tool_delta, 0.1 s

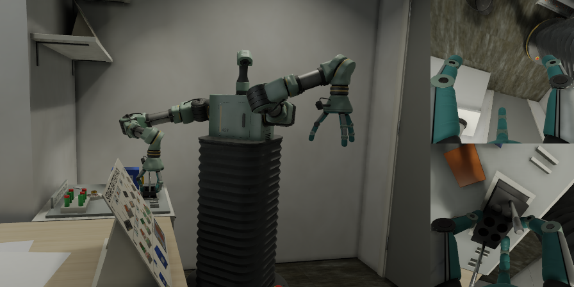R -271 430 1581, -3 100 -1, 98 3 20, 53, tips 0 -44 145, 22 20 141, -22 20 141. L 415 136 1215, 0 100 0, -87 0 49, 142, tips 0 82 147, 71 -41 147, -71 -41 147. Base. Camera 470, 0 13 99, 100 -3 0

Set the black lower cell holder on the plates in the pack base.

R500500506500500500485t500519495i493490496m507490496 B500500500
